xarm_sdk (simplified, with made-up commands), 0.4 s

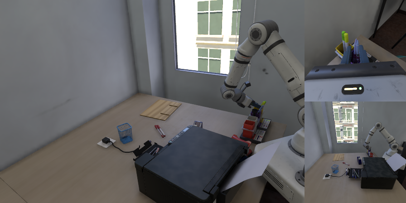R 471 -58 148, -9 -84 -53, -99 11 0, 20. Base. Camera -523 786 785, 88 -19 -43, -26 -96 -9
arm.set_servo_cartesian([471.3, -58.0, 147.5, -179.8, -57.9, -96.2])
arm.set_gripper_position(156)
base.move(0.0, 0.0, 0.0)

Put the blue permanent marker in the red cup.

arm.set_servo_cartesian([478.2, -4.9, 184.9, -182.4, -54.9, -92.4])
arm.set_gripper_position(275)
